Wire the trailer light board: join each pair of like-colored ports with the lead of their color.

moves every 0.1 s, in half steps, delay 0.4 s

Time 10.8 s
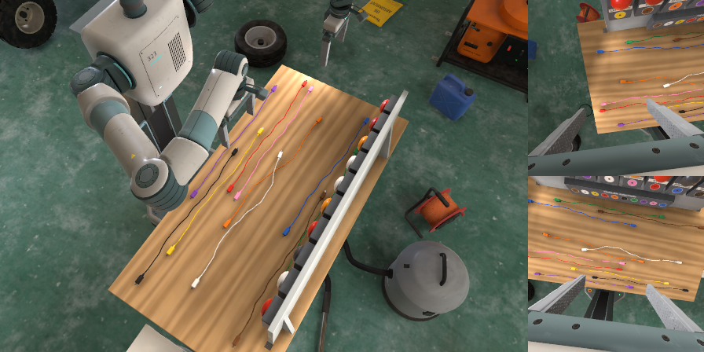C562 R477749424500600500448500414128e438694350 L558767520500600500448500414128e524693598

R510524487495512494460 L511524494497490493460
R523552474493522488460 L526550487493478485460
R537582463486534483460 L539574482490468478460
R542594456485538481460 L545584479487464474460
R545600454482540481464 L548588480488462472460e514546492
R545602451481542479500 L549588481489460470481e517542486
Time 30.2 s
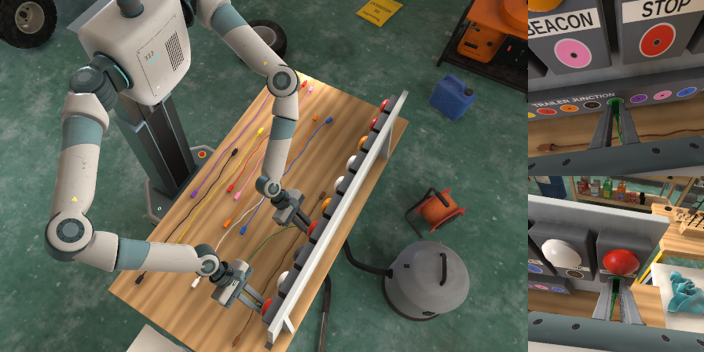C562 R496807300559572464448500415014e382718328 L539840372559572465448500414014e512745466

hold
hold
hold
hold
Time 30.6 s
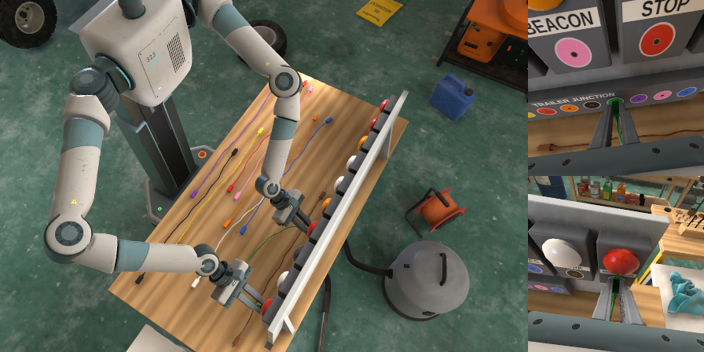C562 R496807300560571463448500415014e380718327 L539840372560572464448500414014e513745466

R500496503500500500514 L500496503499500498514
hold
hold
L498498504
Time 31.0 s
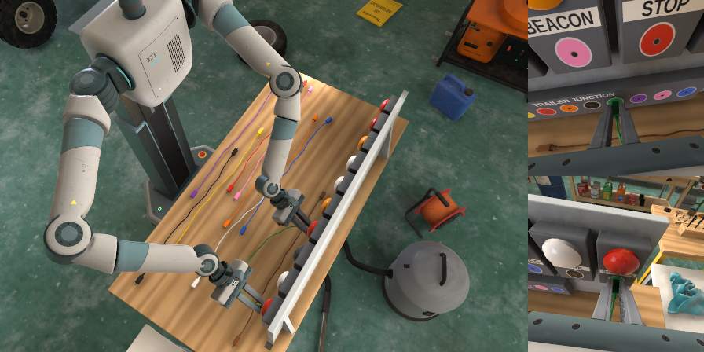C562 R496807300560571463448500415014e380719328 L539840372560572464448500414014e514745467

R494494505 L495496507
R475482517 L481478515
R451470529499504498500 L462456526
R429472533499516498500 L439430539
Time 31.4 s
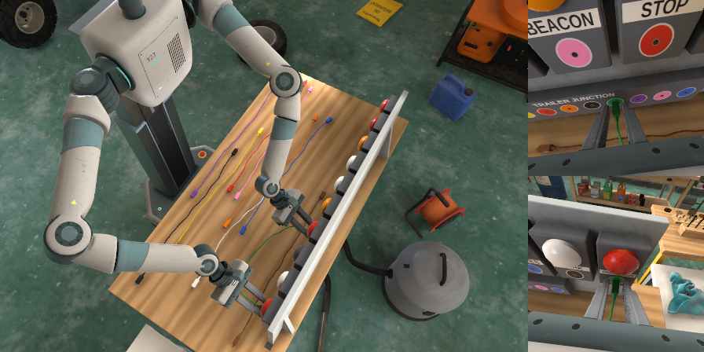C562 R496806300560571463448500415028e380718328 L539840372560571464448500414028e514745467

R417484528499530498500 L425414550
R426506513500540500500e478516502 L419406559500496500500
R442524498500546500504e510516500 L426410567501490502504
R458538485500548500500 L452434574501478502500
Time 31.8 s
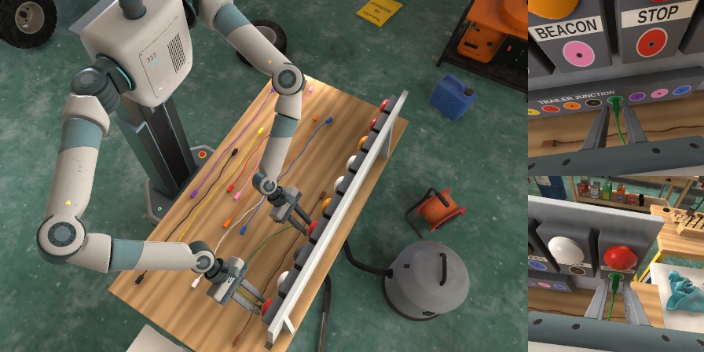C562 R492804302560571462447500415028e376718328 L536836374560571463448500415028e515743468

R467546481500550500500 L484464579500466500500
R468548477500550500500 L514494578502456499500
R470550478500550500500 L530512573502452499500
R468550479500550500500 L541524570502450499500
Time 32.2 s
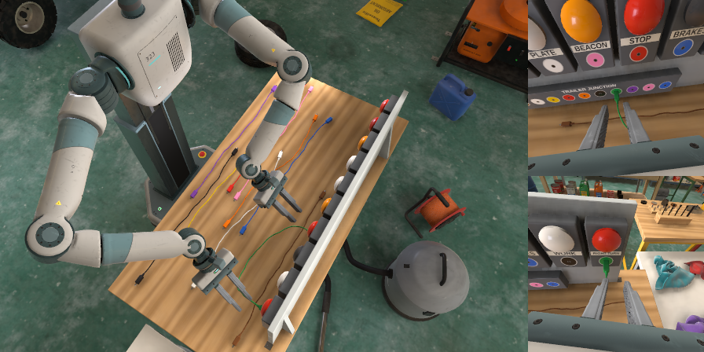C562 R480805304550571450430500429032e370720328 L523822383561571465450500413032e520733470

R468550479498550501500 L544530567500452500500
R469550481498548501500 L545532566500452500500
R469552481498548501500 L547534565500452500500
R472552481499548498500 L546534563499452498500
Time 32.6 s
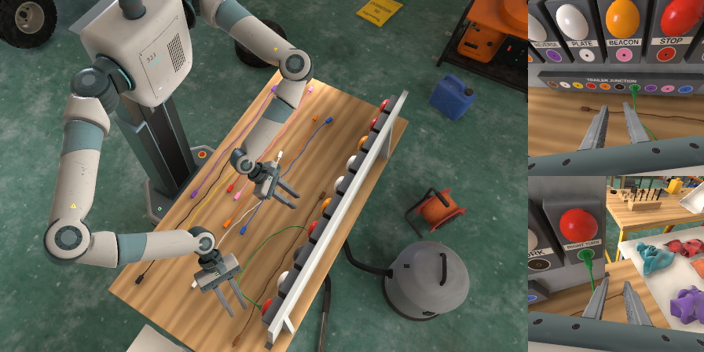C562 R475814299535571438413500451032e377724328 L524821395567571480472500404032e521732471

R477554480499550498500 L546536561499452498500
R481558482500550500500 L545540556499452498500
R489562483500550500500 L548546551500452500500
R503570485500548500500 L550558537500452500500
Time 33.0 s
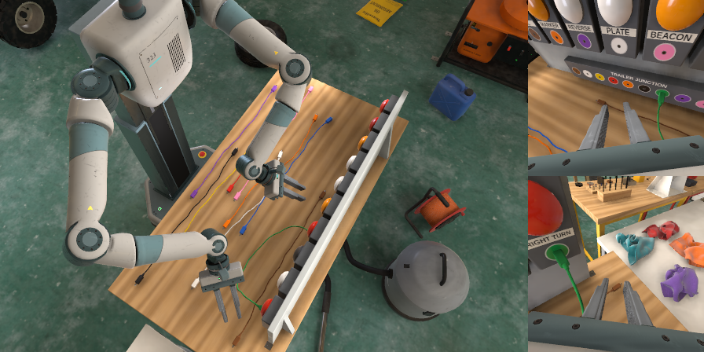C562 R471822296516571431403500477032e386730329 L532826406570571499499500400032e521738472

R516576488500546500500 L552568523502456499500
R529574492500538500500 L545570502500464500500
R536564497500530500500 L537564491500474500500
R528542500 L523542487
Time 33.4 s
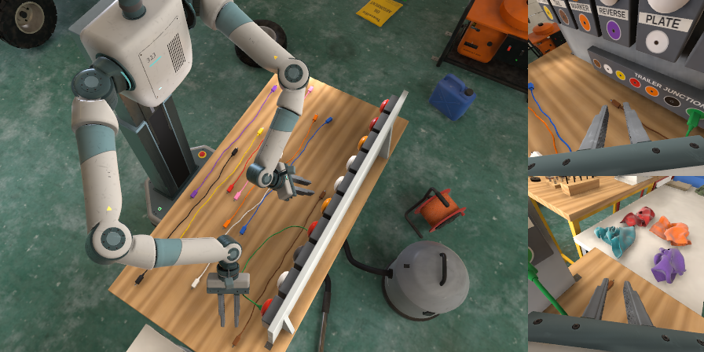C562 R468833292497571429400500505032e397738332 L540833414568571518526500403032e519745473

L509520493499494498500
R504502502497502500500
hold
L500498503
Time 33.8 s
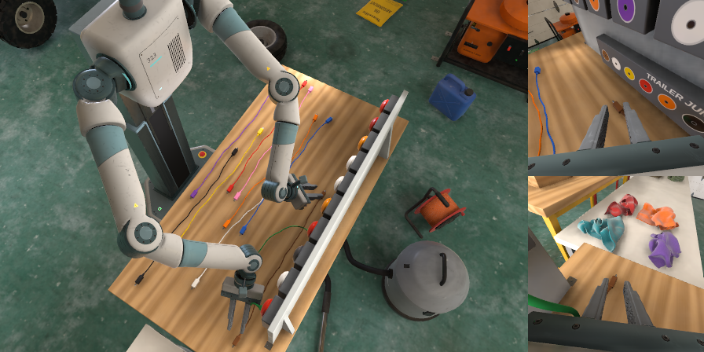C562 R472845290481571432404500526032e412748339 L547845415563571533545501411032e511754468

R500498503500500500500
R497510493500502500500 L506512508500504500504
R491532476502506499500 L515532516498508501500
R487546464502508499500 L522546521498510501500
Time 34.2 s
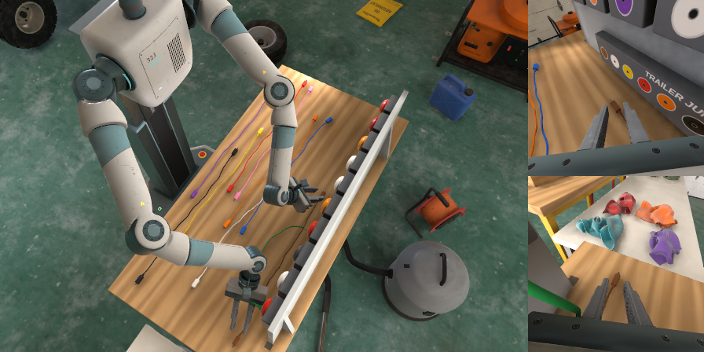C562 R474846290480570432404500528032e417751342 L548846414563570533547500412032e507757466

R486546460 L525550521
R490534472 L518538513
R492518483 L509522508500502500500
hold
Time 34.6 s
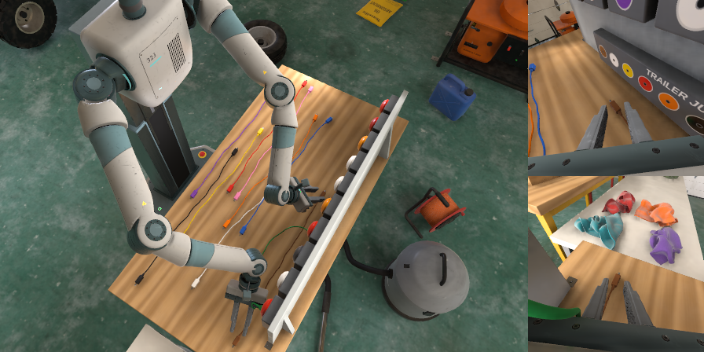C562 R473850288479571432405500530032e417752343 L549850415563571531544500410036e508757467

L500498503
R500496503500500500468
R500496503
hold
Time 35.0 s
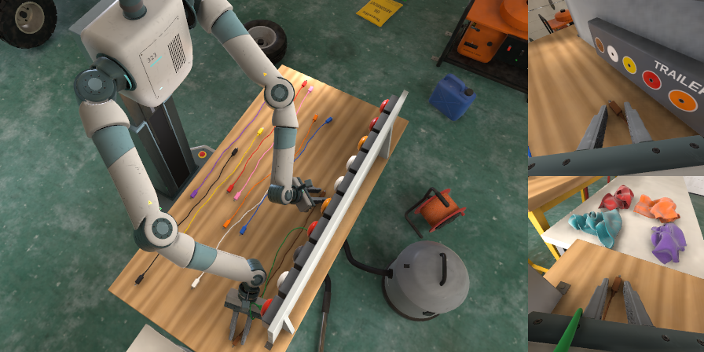C562 R472856283478571433405500532032e420757346 L552856417564571530542500409036e507761469

hold
L500498503500500500464
hold
hold
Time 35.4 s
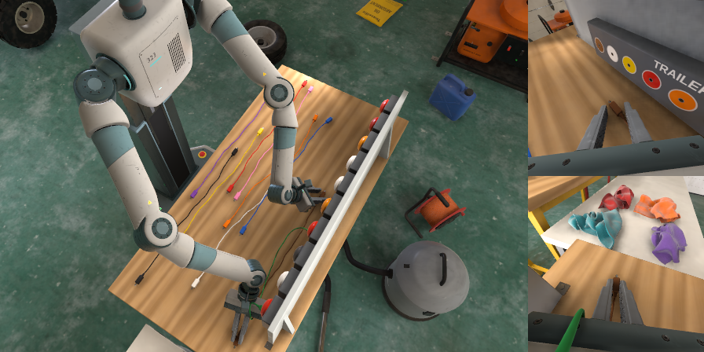C562 R472856283478571433405500532014e420757346 L552856417564571530542500409036e507761469

hold
hold
hold
hold
hold
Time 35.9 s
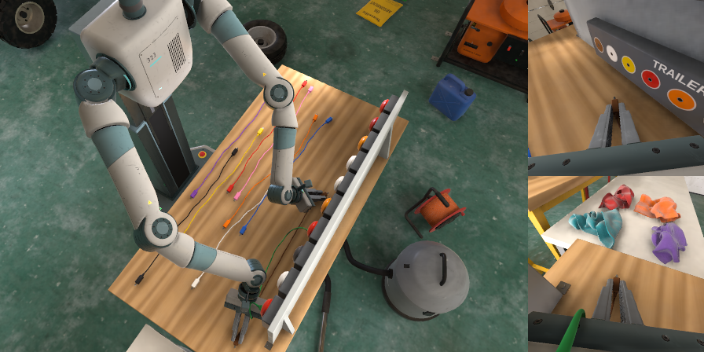C562 R472856283478571433405500532014e420757346 L552856416564571530542500409014e507761469

R480472513 L490484510
R460450527498498501500 L480468516
R429434546498494501500 L466454525
R406434562500490500500 L452450533500502500500
R388446574500486500500 L439452539500504500500
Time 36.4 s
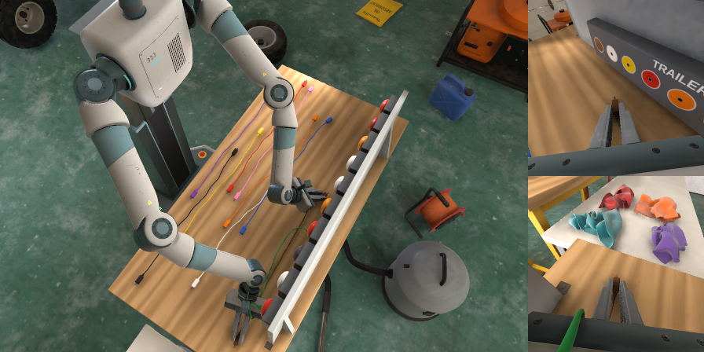C562 R472856283478571433405500532014e420757346 L552856417564571530542500409014e507761469

R382458579500482500500 L431458545500506500500e535484531
R380468581501480502500 L426468549500506500500
R384466582501478502500e384462477 L425476550500508500500
R400446583500472503500 L422482550502508499500
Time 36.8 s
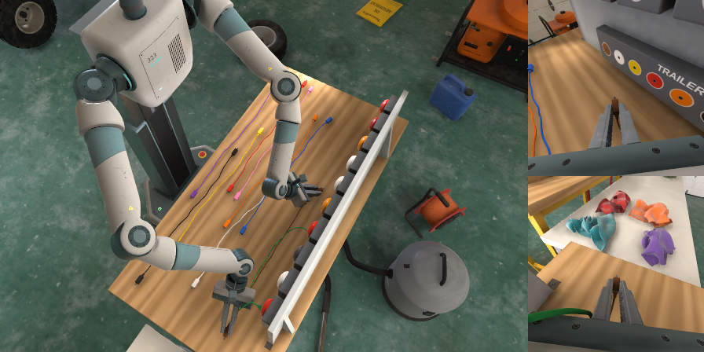C562 R461847290481571432404501528014e407749338 L547849420564571529541500409014e513757472

R425426583498464501500 L422484550502508499500
R472410584498458501500 L421484548503508500500e506484498
R520410586500456500500 L421480548501510502500e505474491
R565428594500460500500 L423474544501512502500
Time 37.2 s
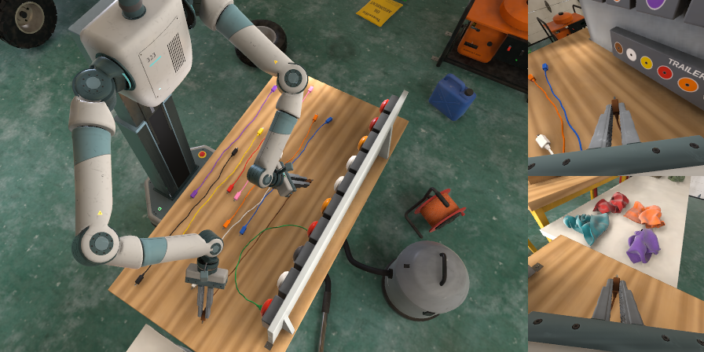C562 R443841302489571431401501516014e386743331 L534844427566571525537499407014e519754478

R590456602500466500500 L426464539500514500500e502466483
R603480607500472500500 L433452528500516500500e499452473
R606494610500474500500 L445436518500520500500
R606502610500476500500 L467424513503524500500
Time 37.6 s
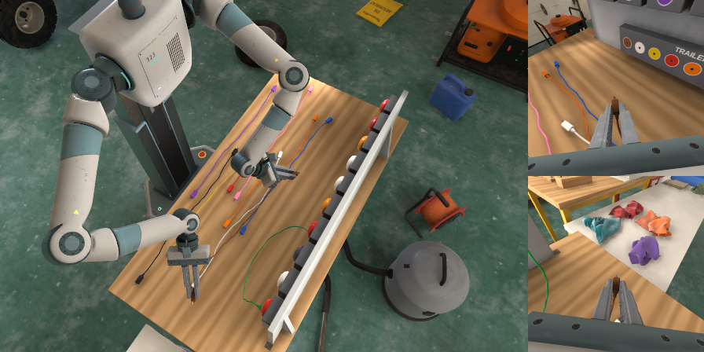C562 R438828316505571430400501493014e372735329 L521841434567571522531499405014e520752479

R606504610500478500500e627530524 L491420515503526500500
R607504611500478500500 L522426524502526499500
R607504611500478500500 L546440535500526500500
R607504611500478500500 L563456544500524500500
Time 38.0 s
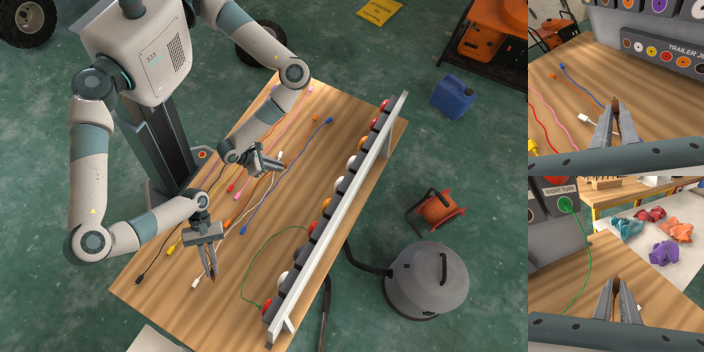C562 R453824330515571431402500478014e384737330 L512835438569571515523499403014e521746476

R607506611500478500500 L570468549500522500500
R606506610500478500500 L572474552500520500500
R604506611502478499500e614518560 L571478553500518500500e552460594
R604504611502478499500e624496565 L571478553500518500500e548464602
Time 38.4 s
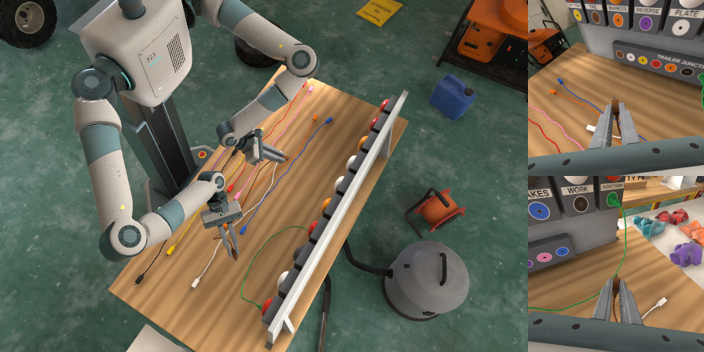C562 R472825351525571434406500465014e404742335 L514822442570571504506500400014e526734479

R607504611500478497500e623490571 L572480555500518500500
R607502611500478500500 L574478554500518500500
R606504610500478500500 L574480554500518500500
R606504610500478500500 L572480552500518500500
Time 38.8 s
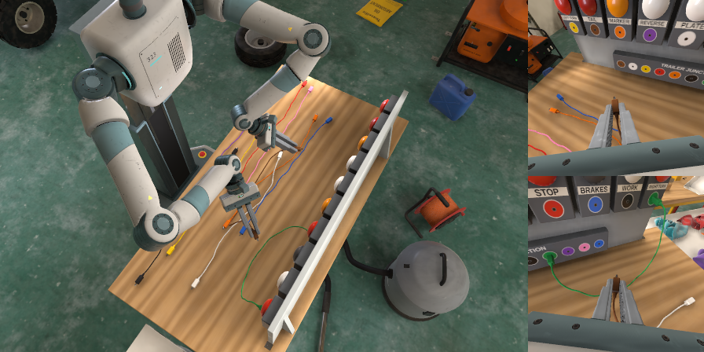C562 R489827368533571438411500454014e423746343 L526818450570571496495500400014e535725492

R603504610500478500500e560508552 L570480552500518500500e529494646
R604506611502476499500e577510584 L570478552500520500500e521516667
R604506611502478499500e573512588 L571478553499520498500e514530681
R606506613499478498500e575506594 L572478552499520498500e502526672
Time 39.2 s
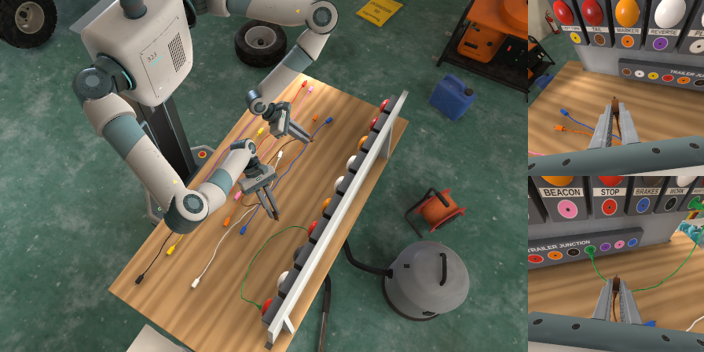C562 R507828387540571442418500443014e442746355 L538815458569571489484500401014e542718509

R604504611499478498500 L572480552499518498500e492522666
R603504610502476499500 L571478551499518498500e483512655
R602504608502478499500 L571478551500518497500e477506644
R602504608502478499500 L570478549500520497500e471500633
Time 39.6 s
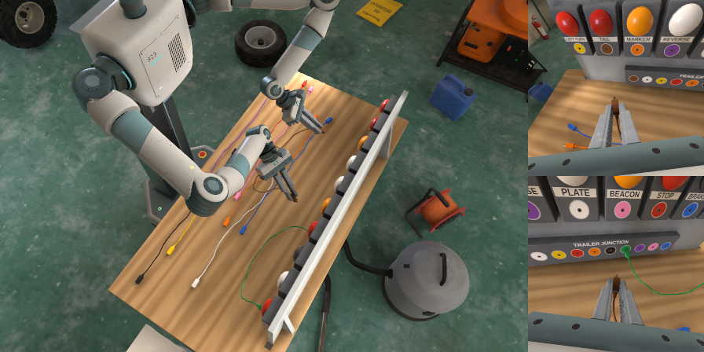C562 R524829405547571448425500433014e455747369 L550812467567571481474500404014e545718534

R602506608502478499500 L570478549499520498500e463506624
R605506606502478499500 L568478550500518500500e463496611
R607510599500478497500 L564478548500518500500e464492596
R610520573500480497500 L558480543500516500500e467492577
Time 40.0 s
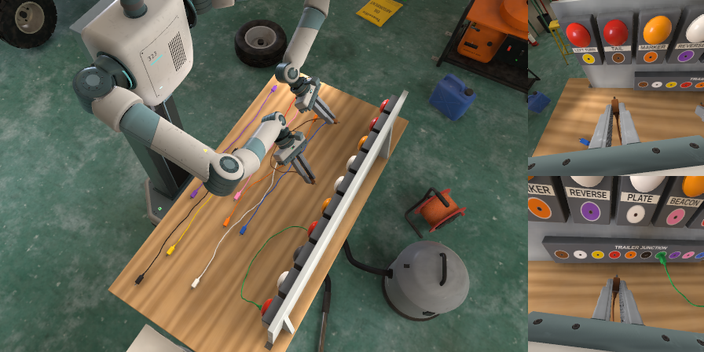C562 R541830423553571453434500425014e465748385 L562809475565571474464500407014e543720560

R608532539499484498500 L552482536499514498500e470498568
R593538505 L542484530499512498500e474500551
R572536484 L533488522e482498538
R542522479500498497500 L520490515500506500500
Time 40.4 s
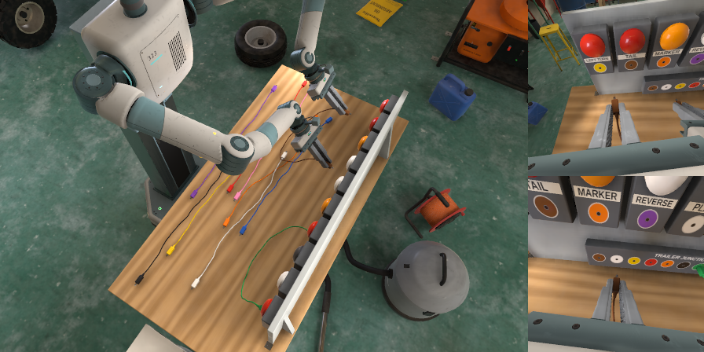C562 R559832440558571460443500418014e473749402 L573806484562571468454500411014e537720579

L508494507
hold
hold
hold
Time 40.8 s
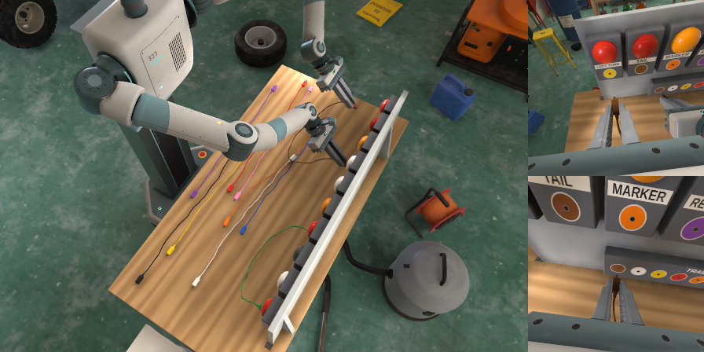C562 R574838443560571463448499415014e475753416 L581804489560571463448500414014e532719589

hold
hold
R496498498
R495498497 L495496497
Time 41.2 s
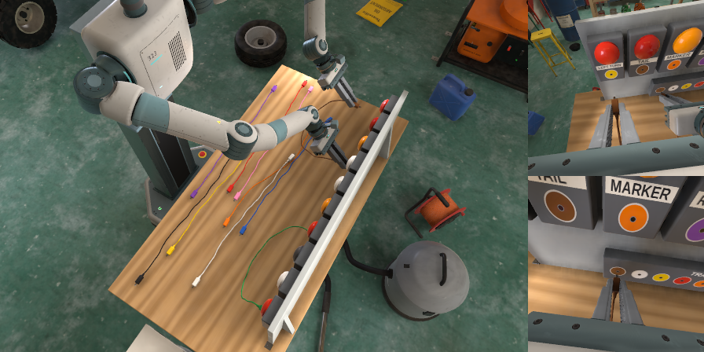C562 R576839442561570463448500415014e475754418 L581804489560571463448500415014e532719590

R495498494 L493496495
hold
hold
hold
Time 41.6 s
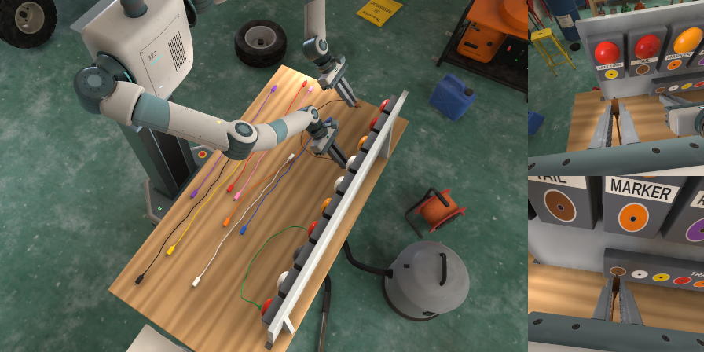C562 R576839442561570463448500415014e475754418 L582804490560571463448499415014e532719590

hold
R500498500501500502500
R506498498
R511498494
R516498488
R525498483
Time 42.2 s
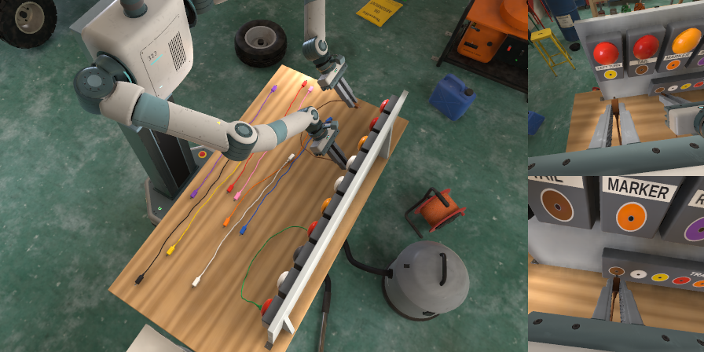C562 R575840441561570463448500415014e475754417 L581804489560571463448500415014e532719590

R531498478
R526496482
R522496483
hold
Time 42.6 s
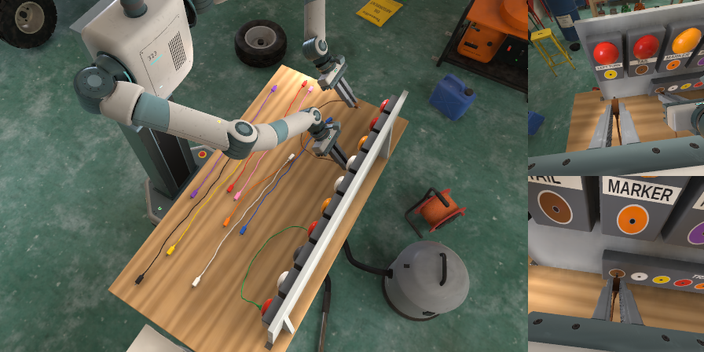C562 R577840440560571463448500415014e475754419 L581804489560571463448500415014e532719590

R513496487
R505496493
R496496498
R494496499
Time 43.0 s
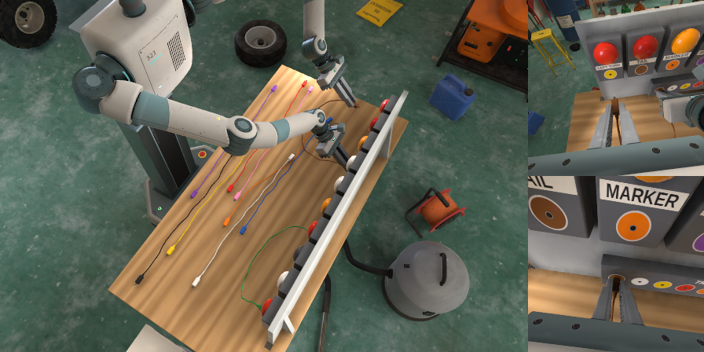C562 R580840439559572464448500415014e475755422 L581804489560571463448500415014e532719590

hold
hold
hold
hold
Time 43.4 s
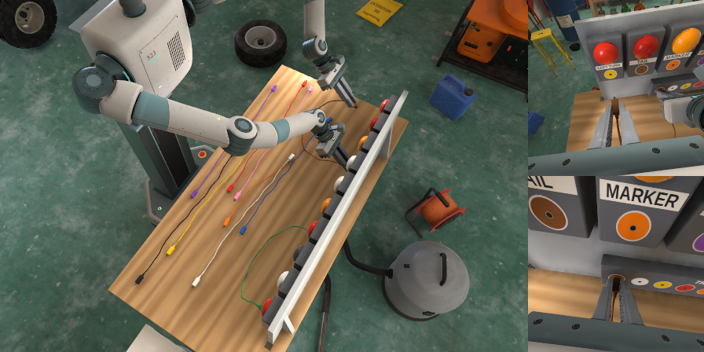C562 R580840439559572464448500415014e475755421 L581804489560571463448500415014e532719590

hold
R496496498500500500514
hold
hold
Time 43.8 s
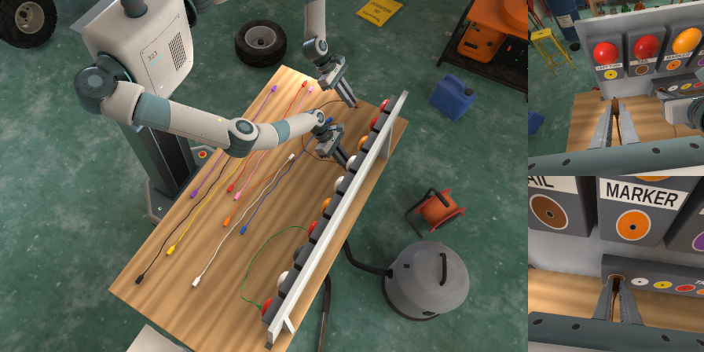C562 R580840439560571464448500415014e475755420 L581804489560571463448500415014e532719590

hold
R487486506
R468466518
R448440531 L492498486
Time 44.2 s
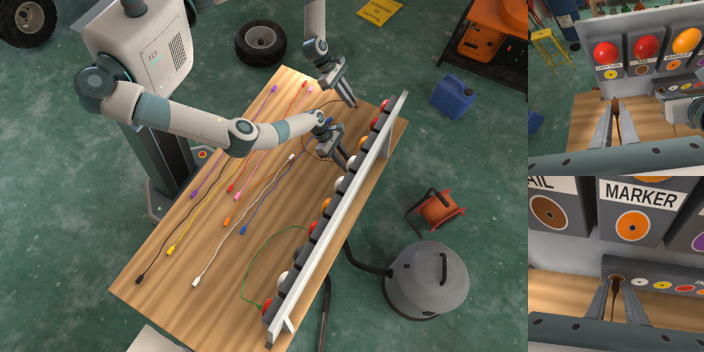C562 R580840439560571464448500415028e475754420 L581804489560571463448500415014e532719590

R430420543 L483500460
R418410548 L475502428
R409404547500502500500 L473506399502498499500
R401408533500506500504e502456458 L484508387
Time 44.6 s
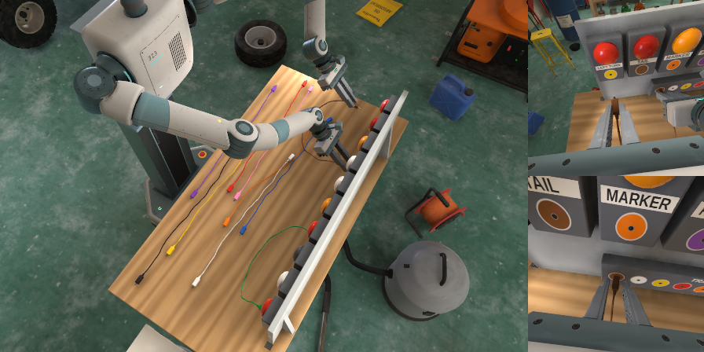C562 R577837440560571464448500415028e475753418 L581804489560571463448499415014e532719590

R390416516500510500500 L505510388
R380430491498516501500 L525510406e529510402
R368428498500516497500 L557516434e528510398
R368448457496522495500e487468442 L541516449e517506425
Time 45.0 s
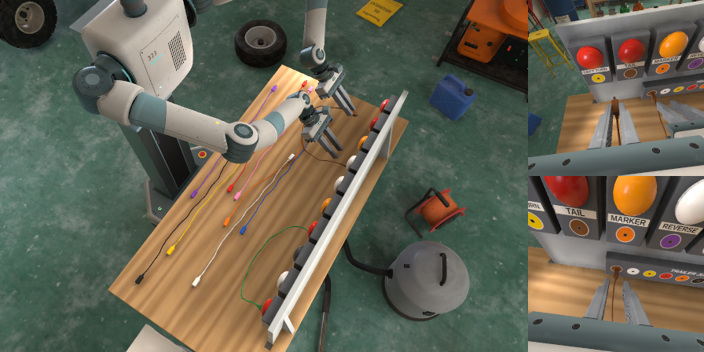C562 R564823448560571464448500415029e476745409 L578805478560571463448500415014e536720581

R376466438499524498500e491446451 Le509504467
R386472440499524498500e498432463 L508500491
R400476449497522500500e504424479
R424482463498518501500e503442488
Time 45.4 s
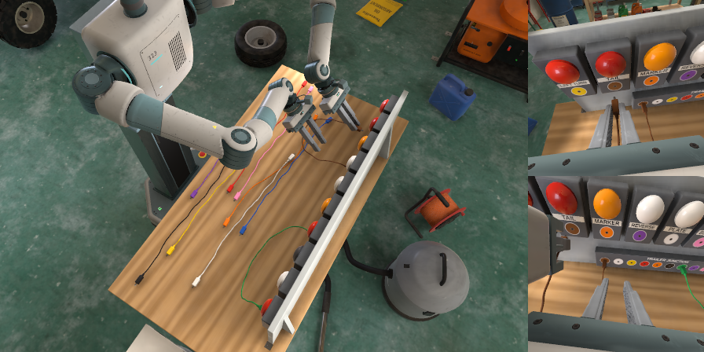C562 R548813447557572459442500419032e475739401 L582807464560571463448500415014e542722566

R453490476e503464498 L498496501
hold
hold
hold
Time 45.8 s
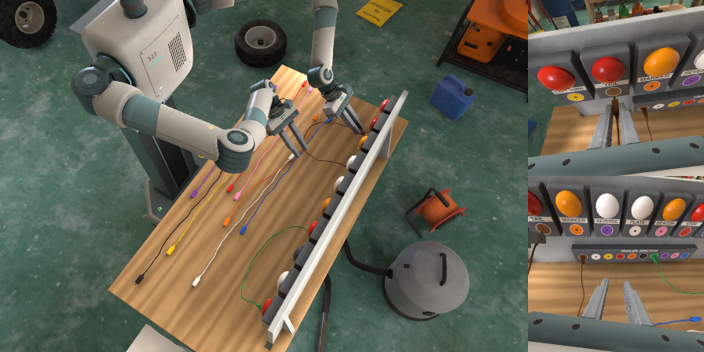C562 R528808437552571452431501428032e474730394 L585808461560571464448500414014e543722562

hold
L503496498
L509496493
L514498489
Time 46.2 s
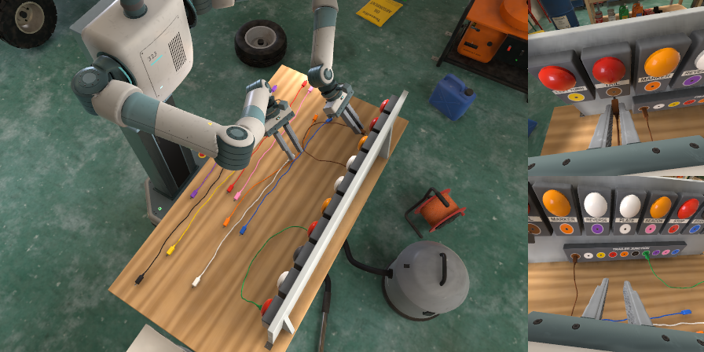C562 R525807435549571450429500430032e475725393 L585808461560571464448500414014e543722562

L519498485
L526498482
L531496478
L526496482
L523496484
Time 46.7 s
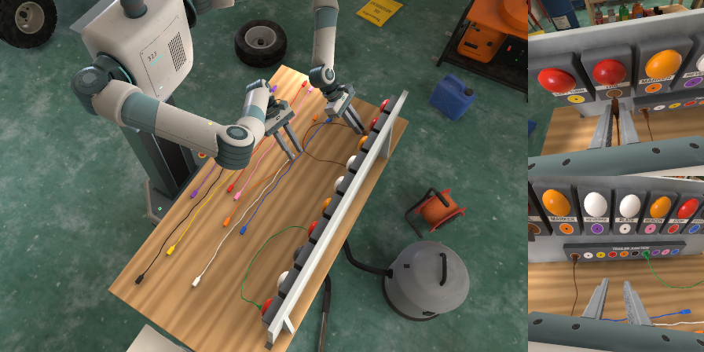C562 R525807435549571450428500430032e475725393 L587807460560571464448500414014e543722561

hold
L514496492
L505496496
L497496502
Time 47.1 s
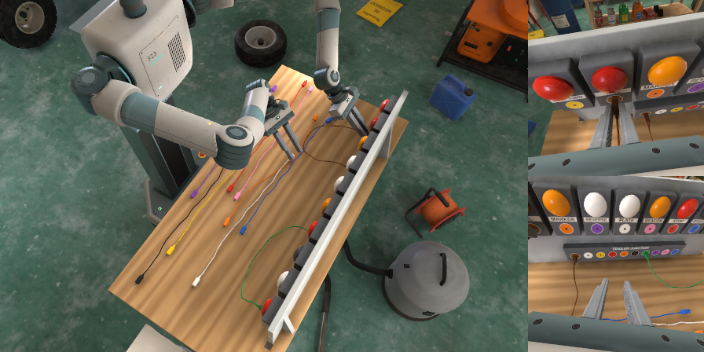C562 R524807435549571449428500430032e475725393 L590808458559572464448500415014e543722558

L494496502
hold
R496496501
hold
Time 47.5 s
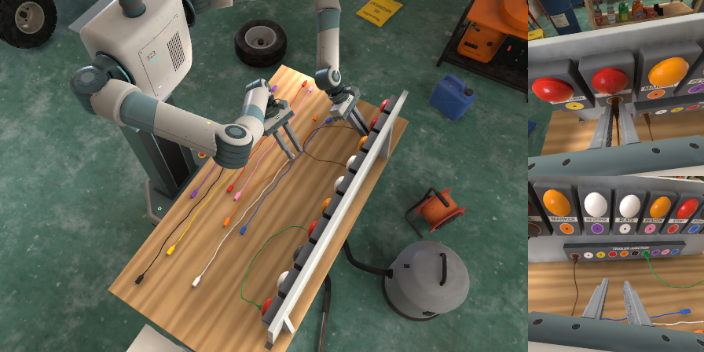C562 R524807435549571449428500430032e475725393 L590808458559572464448500415014e543722558

hold
hold
L496494501499500498514
hold
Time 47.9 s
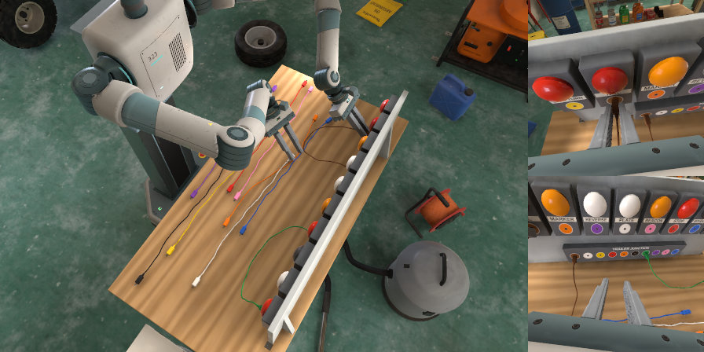C562 R525807434549571450428500430032e475725393 L590808458560571464448500414014e543722559

L496496501
L497498500500500500500
L485492507e500492503
L464478519e497486518
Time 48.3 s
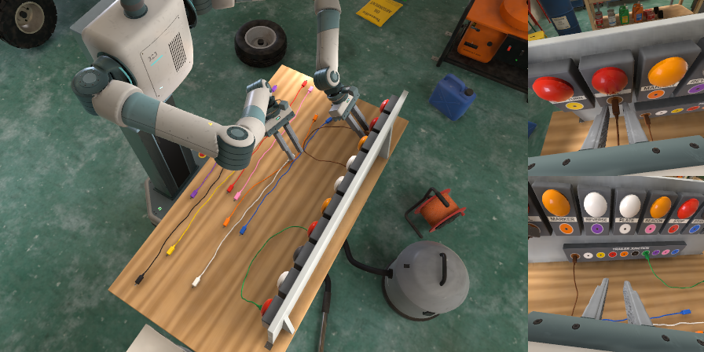C562 R525807435549571450428500430032e475725393 L590807458560571464448500414028e543722559

L438462537e493476539
L413454552
L399458563
L390466567
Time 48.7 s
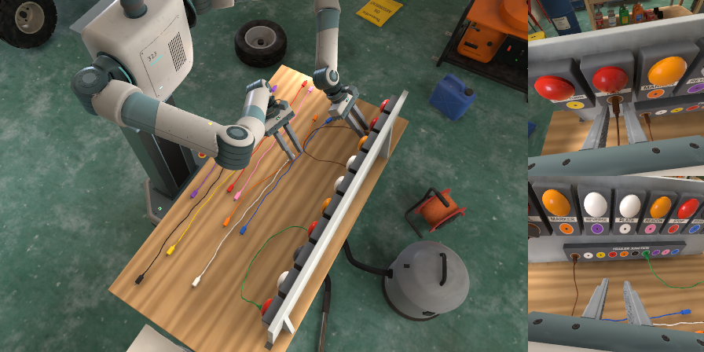C562 R525807435549571450428500430032e475725393 L589807459560571463448500414028e543722559

L389480569500500500504
L393490565
L415496550
L447496530
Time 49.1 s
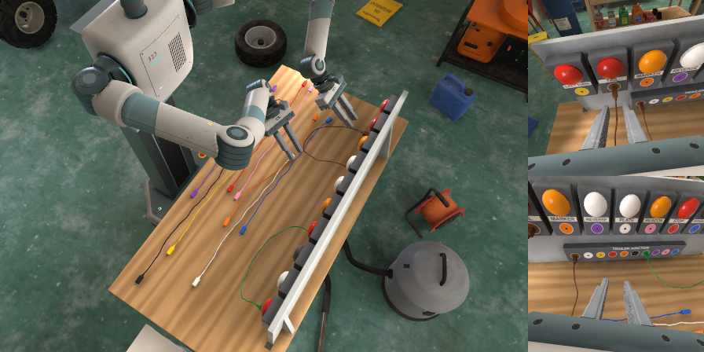C562 R525807435549571450428500430032e475725393 L576800467561571463448500414028e541719568

hold
hold
L494500499
Le502494496
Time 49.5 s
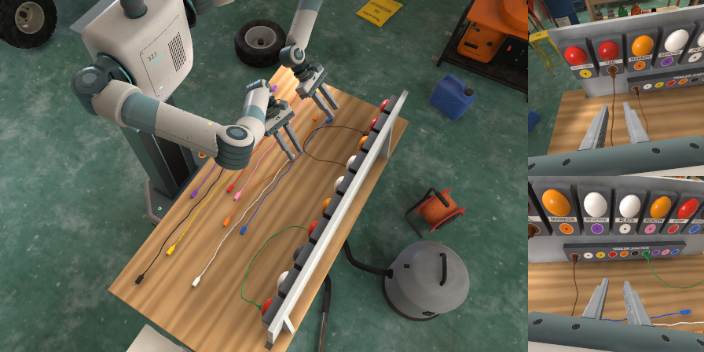C562 R525807435549571450428500430032e475725393 L560799477561570463448500414032e538720578

hold
hold
L497498500
hold
